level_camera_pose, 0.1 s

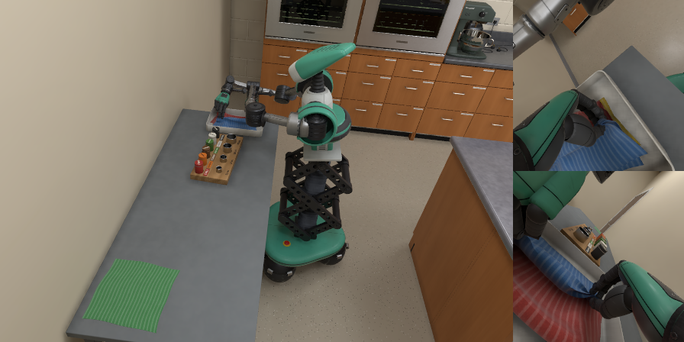R -128 1145 1932, -20 90 -38, -10 -40 -91, 1, tips 15 35 125, 24 51 126, 6 50 126, -10 43 56, -22 42 51. L 53 1145 1914, -8 91 -40, -9 -40 -91, 0, tips 14 -42 122, 24 -55 125, 6 -55 124, -10 -43 56, -22 -42 51. Base. Camera 1190, 4 62 78, 100 -7 0
R468786733480590462490460409001t500500500i500500500m500500500r500500500l500500500 L513786729492591460491460409000t500500500i500500500m500500500r500500500l500500500 B500500500

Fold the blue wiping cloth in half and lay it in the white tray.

R468786733480590462490460409000t501512496i499496498m500497497r500499502l501500500 Lt502494498i499502499m500502499r500500502
